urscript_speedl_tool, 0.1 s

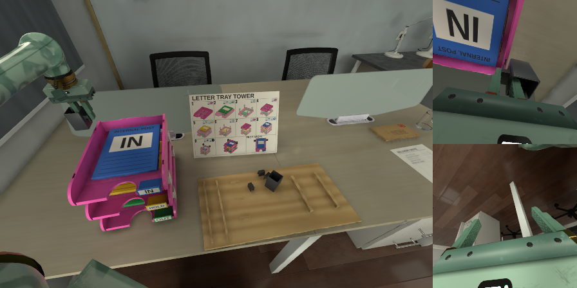R 345 680 -88, 14 91 39, -94 1 33, 110. L -446 350 504, -2 100 8, -98 0 -20, 17. Base. Head 20 44. Camera 1404, 0 69 72, 100 0 0

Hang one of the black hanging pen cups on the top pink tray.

speedl(in_tool([0.000, 0.000, 0.000, 0.00, 0.00, 0.00]), a=5) # right
rq_move(0) # right
speedl(in_tool([0.015, 0.006, 0.086, 0.00, 0.00, 0.00]), a=5) # left
rq_move(255) # left
set_base([0.000, 0.000, 0.00])
set_head([0.00, 0.00])
